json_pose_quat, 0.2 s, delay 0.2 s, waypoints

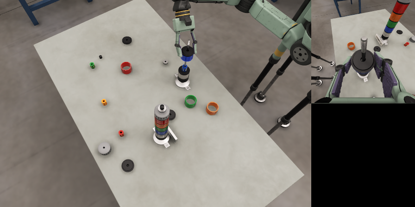R 641 -305 251, 25 67 -71, 94 -34 0, 57. Base. Camera 1137 211 1117, -24 -38 -89, -84 55 -1
{"arm": {"position": [0.641, -0.305, 0.251], "rotation": [0.219, -0.757, -0.529, -0.315], "gripper": 0.057}, "base": [0.000, 0.000, 0.000]}

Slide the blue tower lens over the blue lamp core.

{"arm": {"position": [0.641, -0.305, 0.181], "rotation": [0.218, -0.757, -0.529, -0.315], "gripper": 0.052}}
